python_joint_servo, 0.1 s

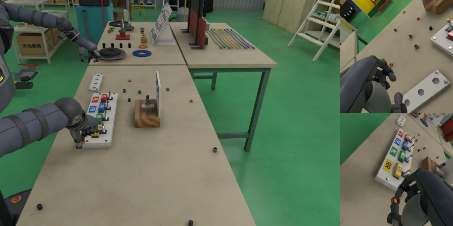R joints 87 79 -98 127 107 -48 -40, 377 -217 87, 0 4 -100, 22 97 4, 5, tips 18 32 107, 18 59 108, 7 45 63, -11 43 56, -22 42 50. L joints 67 107 -76 126 86 -39 7, 401 420 124, 5 -1 -100, -96 26 -6, 14, tips 18 -26 106, 18 -67 108, 6 -44 74, -10 -40 66, -21 -39 59. Torso joints 654. Base. Camera 475 -925 621, 22 82 -52, 97 -24 3
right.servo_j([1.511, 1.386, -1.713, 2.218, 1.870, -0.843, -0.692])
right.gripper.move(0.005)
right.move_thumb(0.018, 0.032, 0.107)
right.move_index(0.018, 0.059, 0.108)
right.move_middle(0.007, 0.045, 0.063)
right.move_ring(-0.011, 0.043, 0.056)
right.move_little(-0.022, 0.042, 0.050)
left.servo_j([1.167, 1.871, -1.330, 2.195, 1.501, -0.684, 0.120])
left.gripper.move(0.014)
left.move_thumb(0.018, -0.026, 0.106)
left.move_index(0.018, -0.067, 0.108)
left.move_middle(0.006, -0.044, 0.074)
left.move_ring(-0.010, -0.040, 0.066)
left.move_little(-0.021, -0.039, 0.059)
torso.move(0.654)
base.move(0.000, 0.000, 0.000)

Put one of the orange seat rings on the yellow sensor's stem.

right.servo_j([1.522, 1.206, -1.722, 2.170, 1.789, -0.792, -0.549])
right.gripper.move(0.000)
right.move_thumb(0.018, 0.035, 0.105)
right.move_index(0.019, 0.054, 0.105)
right.move_ring(-0.011, 0.044, 0.055)
left.servo_j([1.166, 1.871, -1.331, 2.195, 1.502, -0.683, 0.118])
left.move_thumb(0.018, -0.026, 0.107)
